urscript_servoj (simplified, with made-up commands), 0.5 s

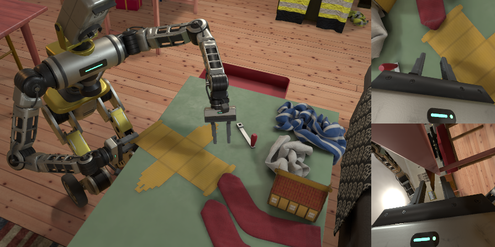R joints 6 30 -28 112 -70 54 -158, 337 5 721, 2 100 -2, -13 -2 -99, 37. L joints 110 40 -118 79 -73 49 -14, 614 201 794, 43 -27 -86, -71 -69 -14, 38. Torso joints 193. Base. Camera 1144 -462 1663, -54 49 -68, 67 74 0
right: servoj([0.1039, 0.5196, -0.4962, 1.9608, -1.2251, 0.9487, -2.7489])
right: rq_move(168)
left: servoj([1.9278, 0.6948, -2.0568, 1.3819, -1.2730, 0.8538, -0.2402])
left: rq_move(167)
set_torso([0.193])
set_base([0.000, 0.000, 0.0000])

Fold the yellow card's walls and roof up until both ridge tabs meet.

right: servoj([0.1042, 0.5208, -0.4960, 1.9632, -1.2256, 0.9469, -2.7461])
left: servoj([1.8194, 0.4103, -2.1551, 1.1860, -1.8003, 0.4378, 0.7741])
set_base([0.000, 0.000, -0.0004])
